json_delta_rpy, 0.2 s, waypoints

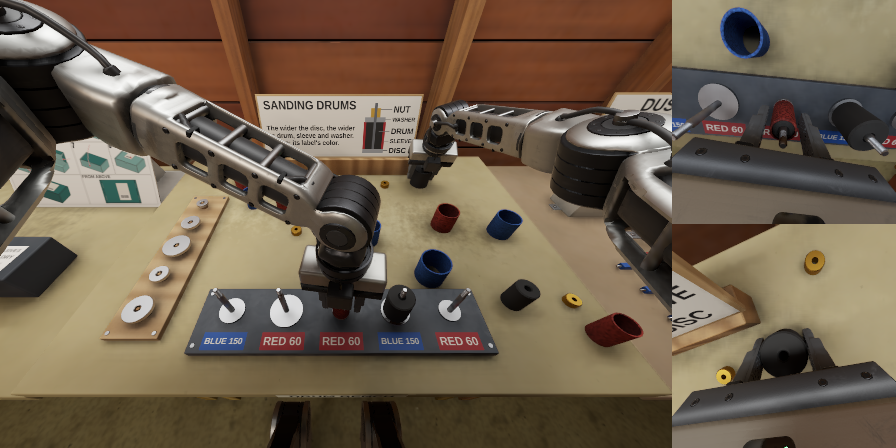R 687 -254 868, 35 -5 -93, -13 -99 0, 51. L 282 -10 893, 0 0 -100, -13 -99 0, 42. Base. Head 0 47. Camera 120 0 1260, 68 0 -73, 0 -100 0

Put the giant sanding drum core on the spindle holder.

{"right": {"position": {"x": -1.0, "y": -0.7, "z": 0.9}, "grip": 0.43}, "left": {"position": {"x": -0.1, "y": 0.0, "z": 19.5}, "rotation": {"roll": -0.2, "pitch": -0.7, "yaw": 0.0}}, "base": {"forward": -0.7, "left": 0.0, "turn_left": 0.0}}
